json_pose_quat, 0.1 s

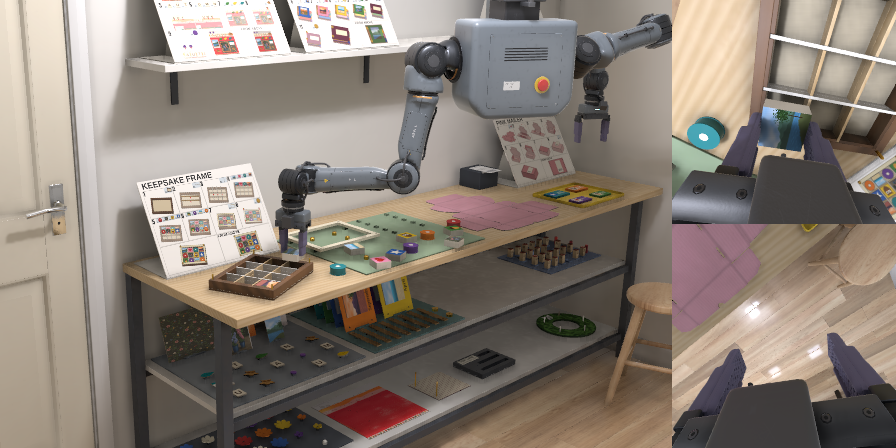R 389 -533 304, 0 0 -100, 0 -100 0, 94. L 81 629 79, 0 0 -100, 63 78 0, 49. Base. Camera -2386 1228 908, 92 -27 -28, -28 -96 1
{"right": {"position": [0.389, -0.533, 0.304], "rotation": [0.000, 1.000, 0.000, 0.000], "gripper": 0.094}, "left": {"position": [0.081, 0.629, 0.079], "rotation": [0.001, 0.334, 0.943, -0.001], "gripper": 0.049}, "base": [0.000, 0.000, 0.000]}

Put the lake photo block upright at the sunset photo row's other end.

{"left": {"position": [0.081, 0.629, 0.071], "rotation": [0.001, 0.338, 0.941, 0.003], "gripper": 0.039}}
